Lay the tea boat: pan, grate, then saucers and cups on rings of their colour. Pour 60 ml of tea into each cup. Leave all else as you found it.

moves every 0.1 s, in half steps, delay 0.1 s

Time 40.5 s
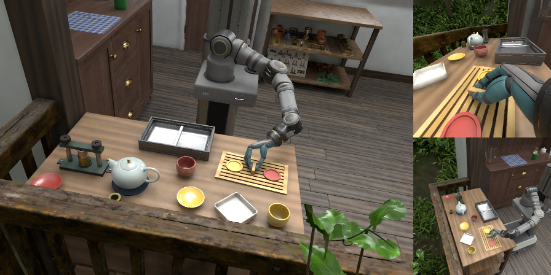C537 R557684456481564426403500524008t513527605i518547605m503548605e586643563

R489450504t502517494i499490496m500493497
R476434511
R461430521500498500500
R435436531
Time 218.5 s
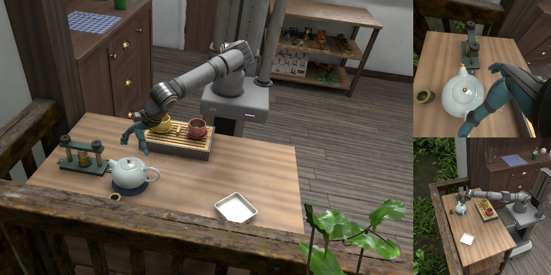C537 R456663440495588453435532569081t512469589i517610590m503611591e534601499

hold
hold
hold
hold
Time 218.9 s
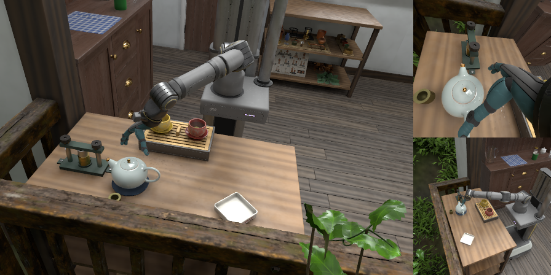C537 R456663440495588453435532569081t512469589i517610590m503611591e534601499

hold
hold
hold
hold
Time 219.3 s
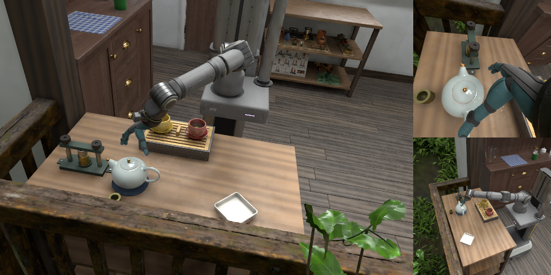C537 R456663440494588453435532569081t512469589i517610590m503611591e534601499

hold
hold
hold
hold
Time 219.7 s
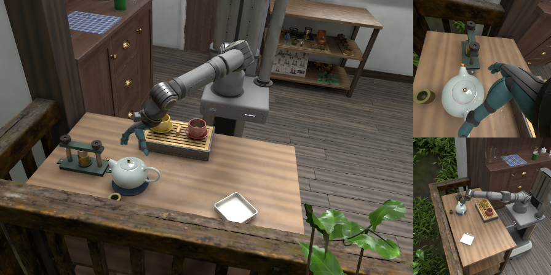C537 R456663440495588453435532569081t512469589i517610590m503611591e534601499

hold
hold
hold
hold
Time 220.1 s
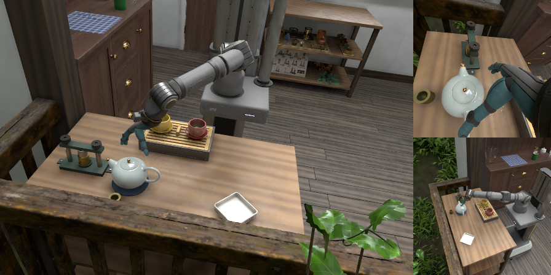C537 R456663440495588453435532569081t512469589i517610590m503611591e534601499

hold
hold
hold
hold
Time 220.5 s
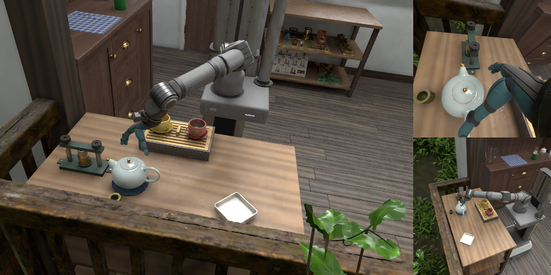C537 R456663440495588453435532569081t512469589i517610590m503611591e534601499

hold
hold
hold
hold
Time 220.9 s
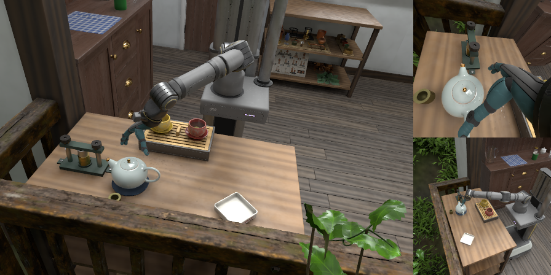C537 R456663440494588453435532569081t512469589i517610590m503611591e534601499

hold
hold
hold
hold
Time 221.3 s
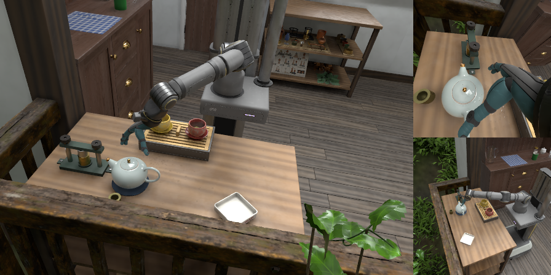C537 R456663440494588453435532569081t512469589i517610590m503611591e534601499

hold
hold
hold
hold
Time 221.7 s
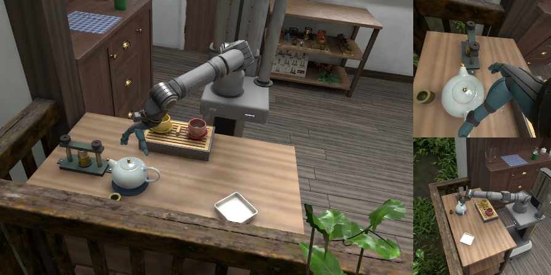C537 R456663440495588453435532569081t512469589i517610590m503611591e534601499

hold
hold
hold
hold
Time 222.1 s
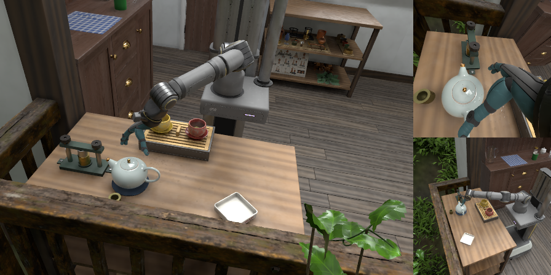C537 R456663440495588453435532569081t512469589i517610590m503611591e534601499

hold
hold
hold
hold
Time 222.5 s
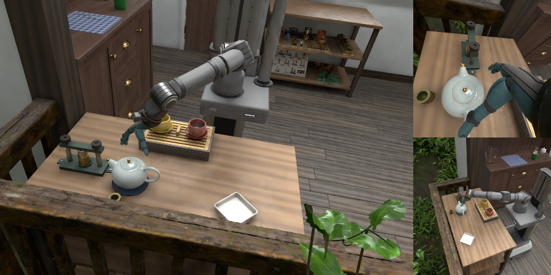C537 R456663440494588453435532569081t512469589i517610590m503611591e534601499

hold
hold
hold
hold
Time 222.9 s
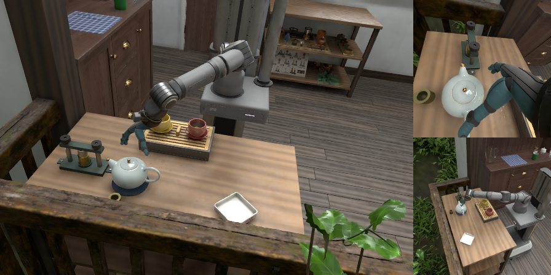C537 R456663440495588453435532569081t512469589i517610590m503611591e534601499

hold
hold
hold
hold
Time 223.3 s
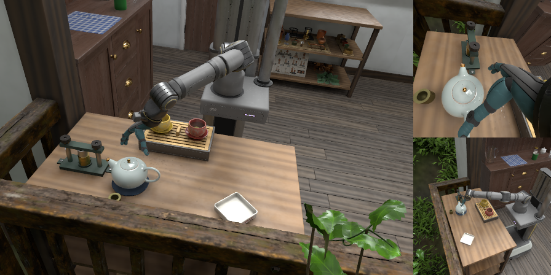C537 R456663440495588453435532569081t512469589i517610590m503611591e534601499

hold
hold
hold
hold
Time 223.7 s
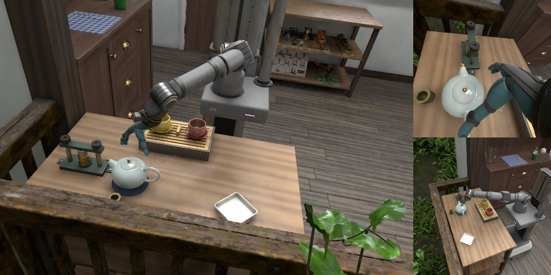C537 R456663440495588453435532569081t512469589i517610590m503611591e534601499

hold
hold
hold
hold
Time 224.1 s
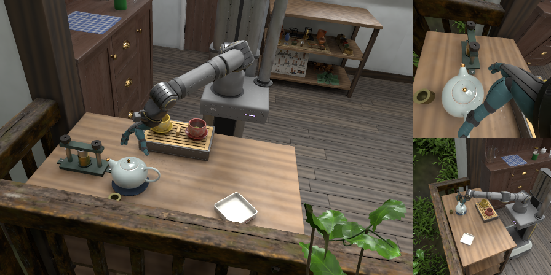C537 R456663440494588453435532569081t512469589i517610590m503611591e534601499

hold
R500506498
R499512494
R498526488
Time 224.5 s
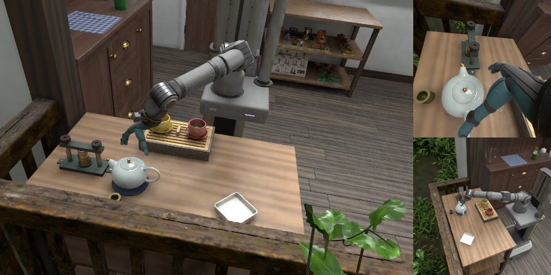C537 R456663440494588453435532569081t512469589i517610590m503611591e534602499

R497536481
R497542477
R499540478
R498534484
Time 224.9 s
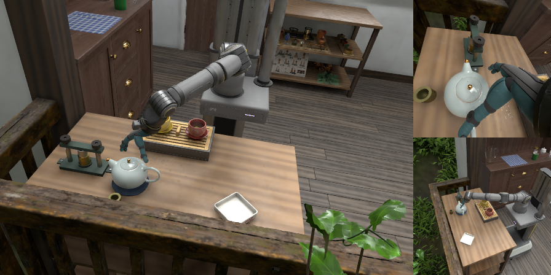C537 R456669437495588453435532569081t512469589i517610590m503611591e532606498

R500526486
R497522490
R497520490
R497518490
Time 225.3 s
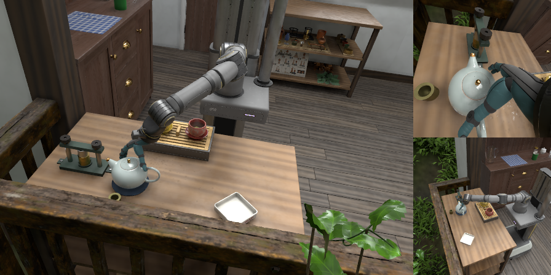C537 R456674434494588453435532569081t512469589i517610590m503611591e530610496

R499514492
R499508496
hold
hold
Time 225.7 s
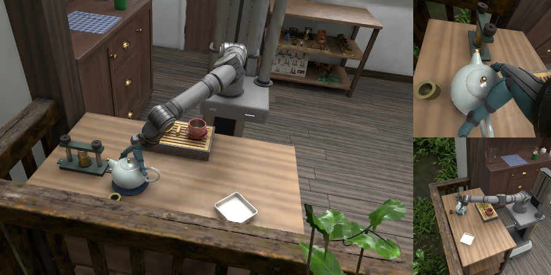C537 R455677433495588453435532569081t512469589i517610590m503611591e528613496

hold
hold
Rt500504504i500493505m500495504
hold
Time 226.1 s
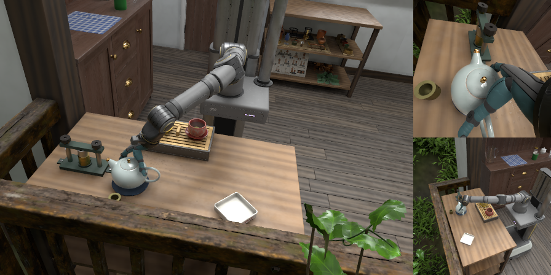C537 R455677433494588453435532569081t512469589i517610590m503611591e528613496

Ri500499501m500495504
Rt500503502m500495504
Rm500495504
Rt500502502m500500499
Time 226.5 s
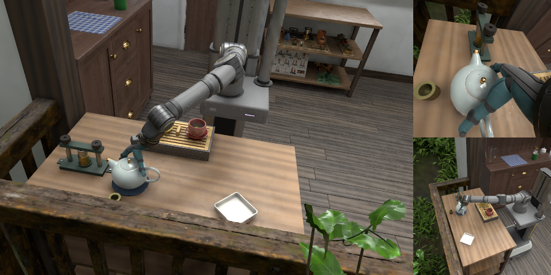C537 R455677433494588453435532569081t512473593i518609592m503605595e528613496

Rt500502502m500501499
Rt500502502
Rt500502501
Rt501502501
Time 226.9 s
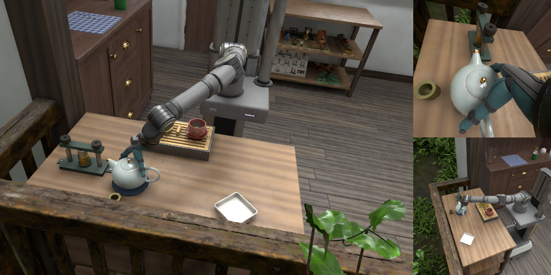C537 R455677433494588453435532569081t512476595i518609591m503606595e528613496

hold
Rt500501501
hold
hold
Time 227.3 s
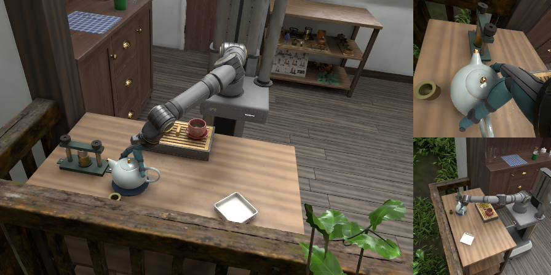C537 R455677433494588453435532569081t513478596i518609591m503606595e528613496

Rt500499499i500496503m500498501
Rt500508503i500490506m500495502
Rt501520507i500483508m500490503
Rt502531509i499477509m500487503
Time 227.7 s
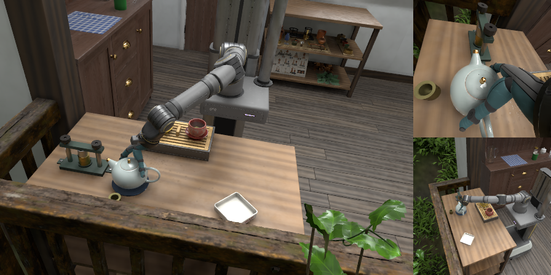C537 R455677433494588453435532569081t513479597i518607593m503605596e528613496

Rt502527507i499480507
Rt501526507i499480507m500491503
Rt500526505i499479507m501490503
Ri499478507
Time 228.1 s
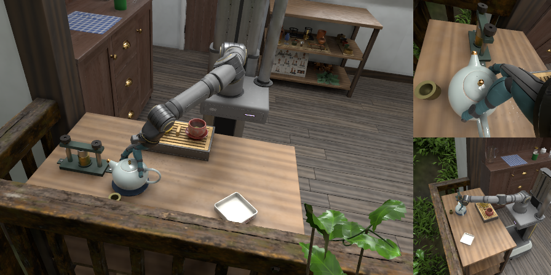C537 R455677433495588453435533568081t514488601i518602595m503600597e528613496

Rt500525504
hold
Rt500529504i499475508m501488504
hold
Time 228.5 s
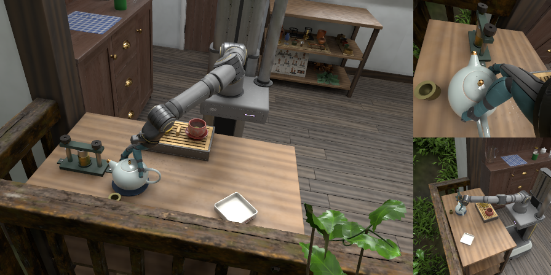C537 R455677433494588453435532569081t513488601i518601596m503599598e528613496

hold
hold
hold
hold
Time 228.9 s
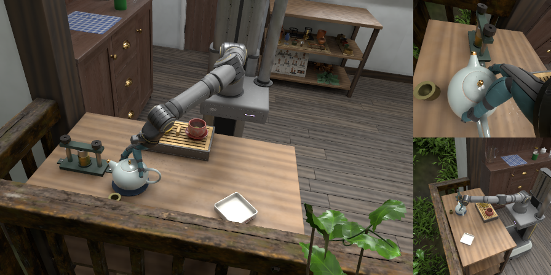C537 R455677433494588454435532569081t513487601i518600597m503598599e528613496

hold
hold
hold
R500498498
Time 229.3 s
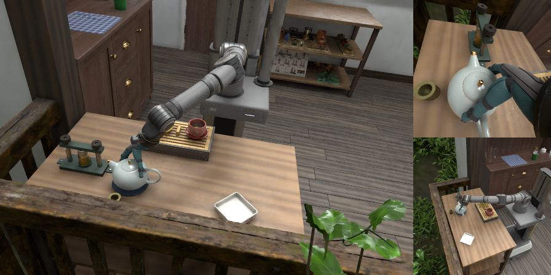C537 R455677433494588454435532569081t513487601i518600597m503598599e528613496

R500494498
R500488498
R500482498
R500478500
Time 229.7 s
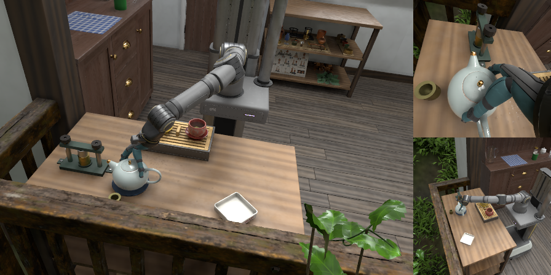C537 R455677433494588454435532569081t512487601i518600597m503598599e528613496

R500478502
R500482502
R500486502
hold
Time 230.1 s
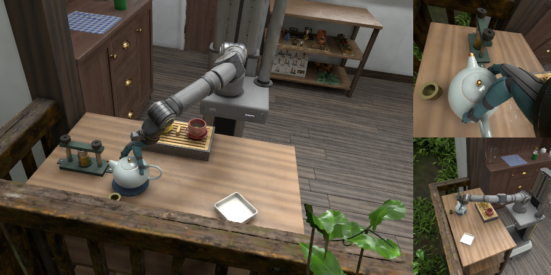C537 R456673433495588453435532569081t512487601i518600597m503598599e528611496

Rt503531504i498477506m502489502
hold
hold
hold
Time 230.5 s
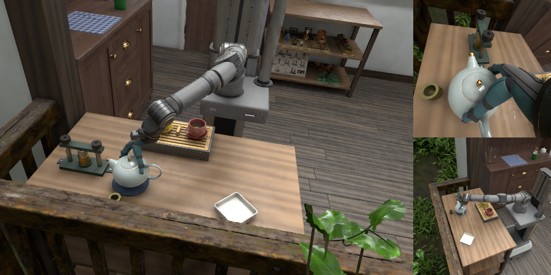C537 R456673433495588453435532569081t512487601i518600597m503598599e528611496

hold
hold
hold
hold
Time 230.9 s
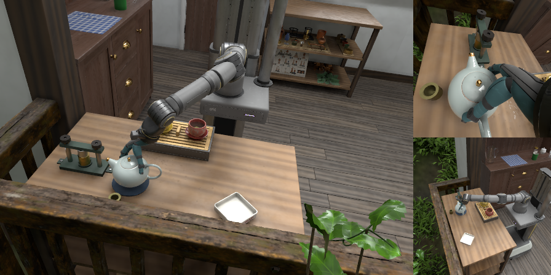C537 R456673433495588453435532569081t512487601i518600597m503598599e528611496

hold
hold
hold
hold
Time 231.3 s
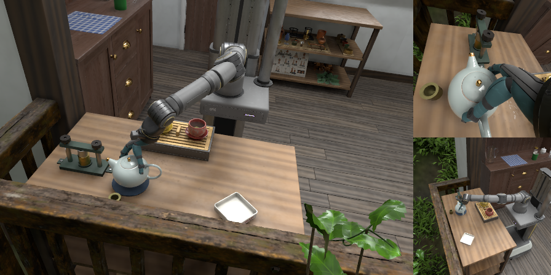C537 R456673433495588453435532569081t512487601i518600597m503598599e528611496

hold
Rt503531504i497477506
hold
hold
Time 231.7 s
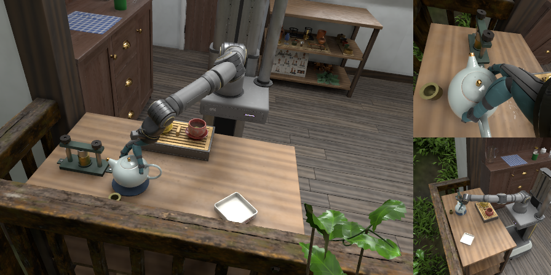C537 R456673433495588453435532569081t513487601i518600597m503598599e528611496

hold
hold
hold
hold
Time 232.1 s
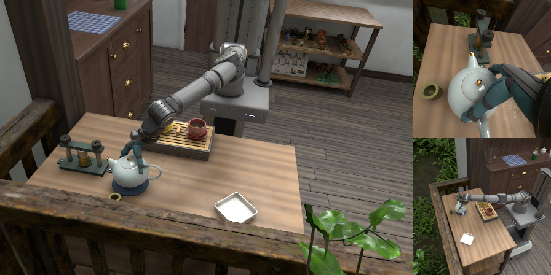C537 R456673433495588453435532569081t514487601i518600597m503598599e528611496

hold
hold
hold
hold
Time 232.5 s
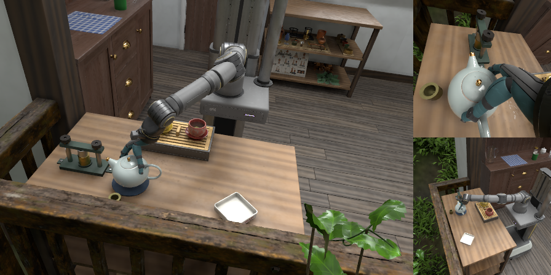C537 R456673433495588453435532569081t514487601i518600597m503598599e528611496

hold
Rt501531504m502490502
hold
hold
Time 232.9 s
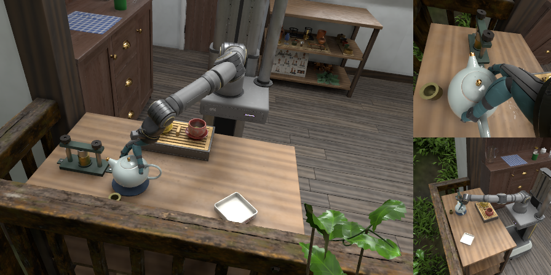C537 R456673433495588453435532569081t514487601i518600597m503598599e528611496

hold
hold
hold
hold
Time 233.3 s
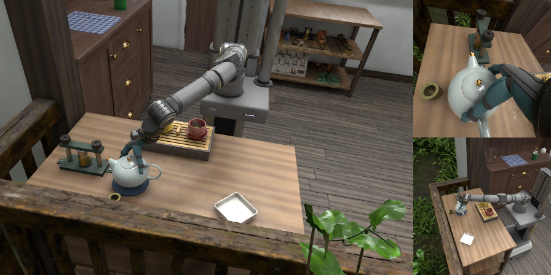C537 R456673433495588453435532569081t513487601i518600597m503598599e528611496

Rt500531504
hold
hold
hold
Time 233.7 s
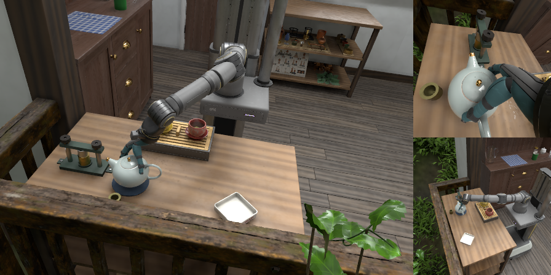C537 R456673433495588453435532569081t513487601i518600597m503598599e528611496

hold
hold
hold
hold
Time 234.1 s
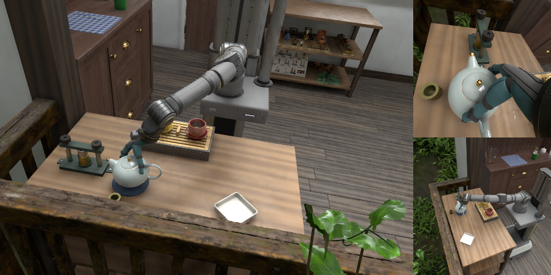C537 R456673433495588453435532569081t512487601i518600597m503598599e528611496

hold
hold
hold
hold
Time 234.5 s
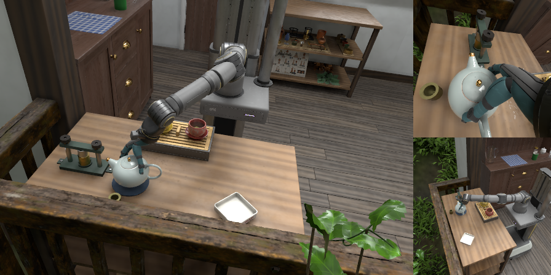C537 R456673433495588453435532569081t512487601i518600597m503598599e528611496

hold
hold
hold
hold
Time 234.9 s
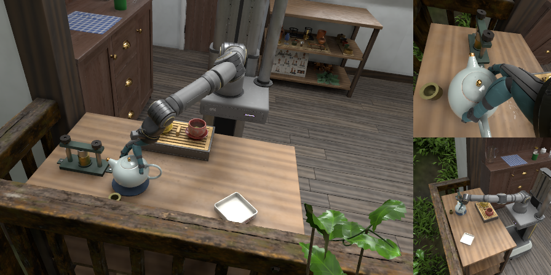C537 R456673433495588453435532569081t512487601i518600597m503598599e528611496

hold
hold
hold
R500492502
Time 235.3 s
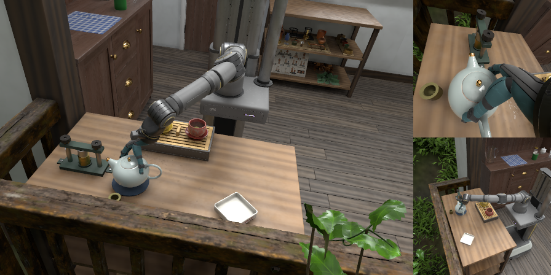C537 R456673433495588453435532569081t512487601i518600597m503598599e528611496

R500488502
R503482507500502500500
R508478513500506500500
R517476523498512498500
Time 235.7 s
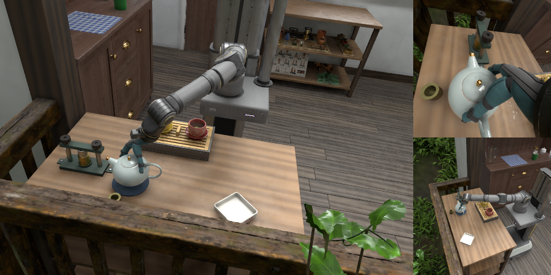C537 R456672433494588453435532569081t512487601i518600597m503598599e529610497

R526476532498518498500
R532474543496524497500
R539472550496530497500
R543472555496532497500
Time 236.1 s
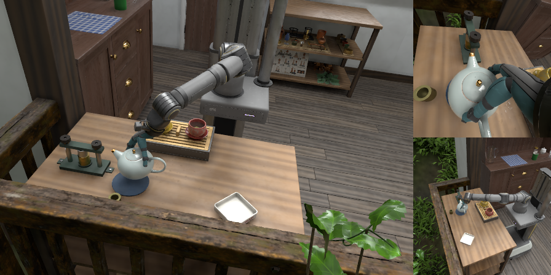C537 R460668438491588453443534575081t512487601i518600597m503598599e535605498

R544472557497534495500
R546470559497534495500t503531504i497476507
R546470559497534495500
R546470559497534495500
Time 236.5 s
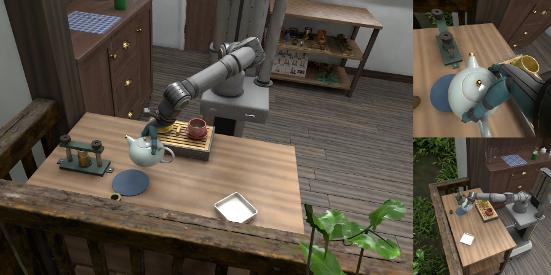C537 R467663448483587453460537584081t512487601i518600597m503598599e544598501

R544470559497534495500
R544470559497534495500e545476527
R544470557499534496500
R544472557499534496500
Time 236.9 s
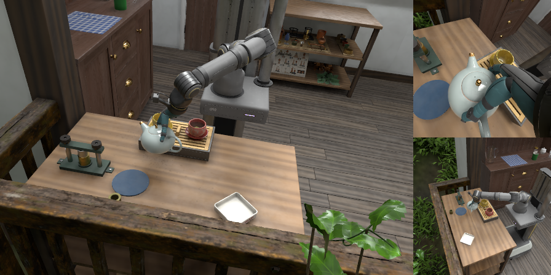C537 R475658458476586455479540589081t513487601i517600597m503598599e553592506

R543476555496532497500
R539484550496528497500
R534496543498524498500t500531504m503490502
R526506532498520498500
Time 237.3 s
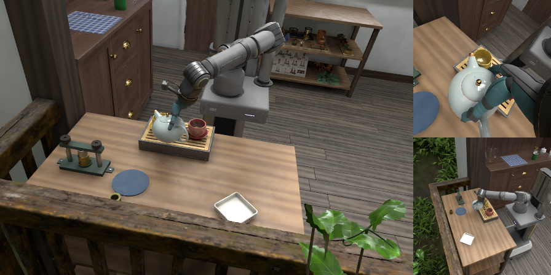C537 R483654468469586459498543590081t513487601i517600597m503598599e560588512

R517512525498516500500
R512510516500510500500
R506508511500506500500
hold
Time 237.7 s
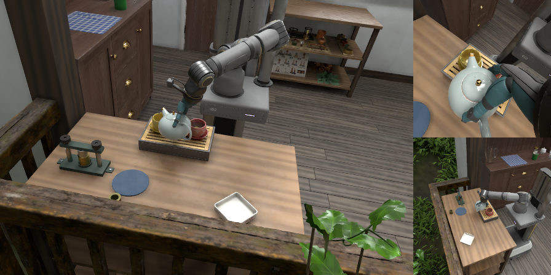C537 R487656473465585462508544590081t512487601i517600597m503598599e564587514

hold
hold
hold
hold
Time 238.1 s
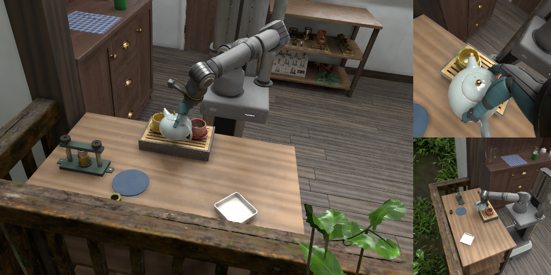C537 R487657474465585462509544590081t512487601i517600597m503598599e564587515

hold
hold
hold
hold
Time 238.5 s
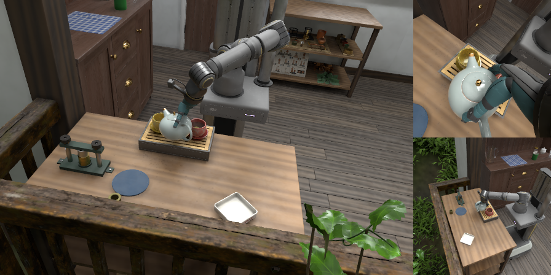C537 R487657474465585462509544590081t512487601i517600597m503598599e564587514

hold
hold
hold
hold
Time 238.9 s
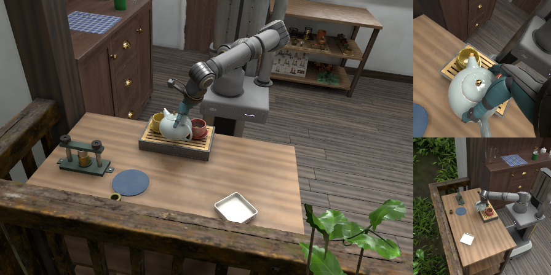C537 R487657474465585462509544590081t512487601i517600597m503598599e564587514

hold
hold
hold
hold
